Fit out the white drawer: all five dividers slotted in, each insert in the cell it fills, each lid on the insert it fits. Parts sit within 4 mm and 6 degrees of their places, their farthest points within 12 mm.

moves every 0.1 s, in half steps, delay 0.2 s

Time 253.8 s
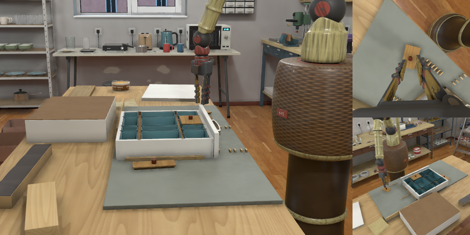C515 R531607714501600500574499433029e571446684

R504532497
R504518499
R504506499
hold
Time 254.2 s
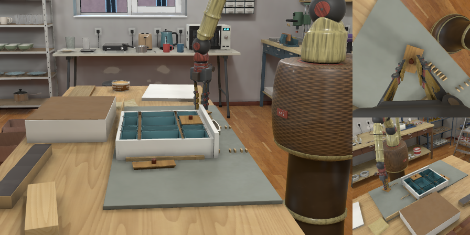C515 R530614714501600500575499434029e568451685

hold
R502496500500500500471
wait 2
R502496498
hold
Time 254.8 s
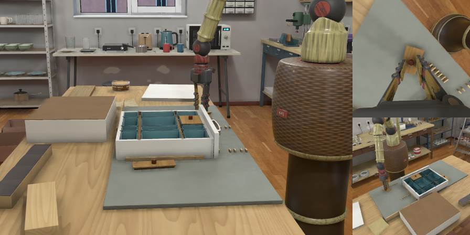C515 R531615714501600500575499434029e568452686

hold
hold
hold
hold
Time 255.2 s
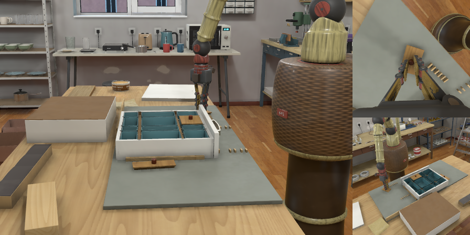C515 R530615714501600500575499434014e568452685

hold
hold
hold
R502478498500496500500
